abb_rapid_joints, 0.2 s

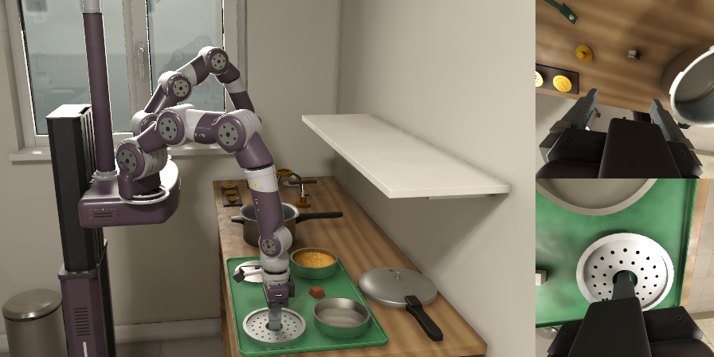R joints 37 54 23 89 0 14 -36, 374 -421 880, 0 0 -100, -1 -100 0, 0. L joints 23 36 12 105 0 26 -22, 418 340 1017, 0 0 -100, 2 -100 0, 94. Torso joints 839. Base. Camera 174 -1520 1601, 16 94 -29, 99 -16 0
T_ROB_R: MoveAbsJ [36.6,53.8,23.0,89.4,0.3,13.8,-36.4], vmax, fine, tool0;
T_ROB_R: g_MoveTo 0.0;
T_ROB_L: MoveAbsJ [23.1,36.5,12.2,105.4,0.4,25.7,-22.4], vmax, fine, tool0;
T_ROB_L: g_MoveTo 94.0;
Set_torso [839.5];
Set_base [0.0,0.0,0.0];

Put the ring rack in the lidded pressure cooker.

T_ROB_R: MoveAbsJ [36.5,54.2,22.9,89.0,0.2,14.0,-36.3], vmax, fine, tool0;
T_ROB_R: g_MoveTo 17.0;
Set_base [-0.1,0.1,0.0];
